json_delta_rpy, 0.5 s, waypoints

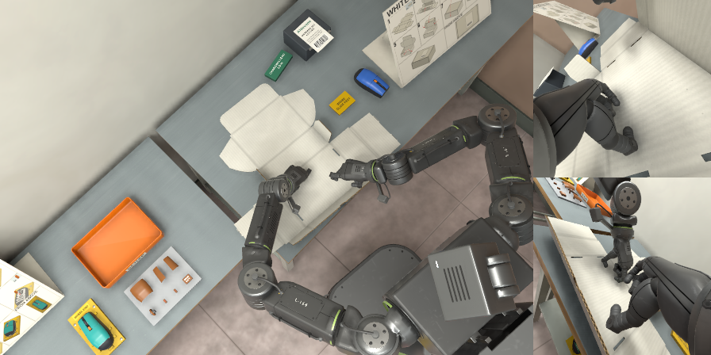R 429 -40 93, 8 18 -98, 81 56 17, 26, tips 14 13 90, 13 65 91, 5 37 63, -8 34 55, -18 33 50. L 529 48 1, 1 -1 -100, -18 98 -1, 25, tips 13 -13 90, 13 -65 91, 5 -37 63, -8 -34 56, -18 -33 50. Base. Camera 214 311 1540, 25 -12 -96, -63 -77 -7

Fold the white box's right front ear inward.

{"right": {"position": {"x": -33.4, "y": -63.9, "z": 2.5}, "rotation": {"roll": -2.9, "pitch": 0.1, "yaw": 8.0}, "grip": 0.55, "thumb": {"thumb_x": -0.7, "thumb_y": -12.5, "thumb_z": 10.4}, "index": {"index_x": -0.3, "index_y": 12.3, "index_z": 10.8}, "middle": {"middle_x": -0.2, "middle_y": 0.6, "middle_z": 0.0}, "ring": {"ring_x": -0.1, "ring_y": 0.2, "ring_z": 0.7}, "little": {"little_x": 0.6, "little_y": 0.1, "little_z": 0.3}}, "left": {"position": {"x": -1.4, "y": 0.8, "z": -8.8}, "rotation": {"roll": 0.6, "pitch": 0.1, "yaw": 0.2}, "grip": 0.37, "thumb": {"thumb_x": 0.0, "thumb_y": 1.0, "thumb_z": 1.0}, "index": {"index_x": -2.0, "index_y": -9.0, "index_z": 3.0}, "middle": {"middle_x": -0.8, "middle_y": -0.2, "middle_z": -0.3}, "ring": {"ring_x": -0.4, "ring_y": 0.0, "ring_z": -1.1}, "little": {"little_x": 0.2, "little_y": 0.0, "little_z": 0.0}}, "base": {"forward": -0.3, "left": 0.6, "turn_left": 0.0}}
